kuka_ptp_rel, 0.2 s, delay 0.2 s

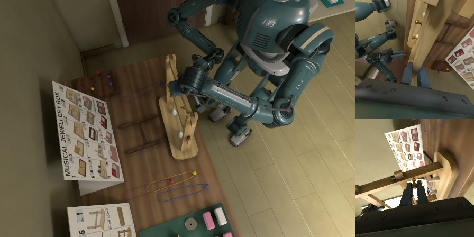R joints 39 36 -99 128 -51 -93 5, 393 -83 128, 99 7 -9, -9 3 -100, 12. L joints 90 23 -64 74 104 -99 -53, 509 52 327, -11 -42 -90, 95 -31 3, 14. Torso joints 367. Base. Camera 796 449 1097, -24 -36 -90, -81 58 -2

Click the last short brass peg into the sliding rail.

R: PTP_REL {A1 3.23, A2 -4.66, A3 2.46, A4 -3.01, A5 4.41, A6 1.85, A7 -4.00}
R: GRIP(0.0)
L: PTP_REL {A1 0.11, A2 -0.05, A3 0.03, A4 -0.08, A5 0.05, A6 -0.09, A7 0.03}
L: GRIP(0.5)
SET_torso({t1 -1.0})
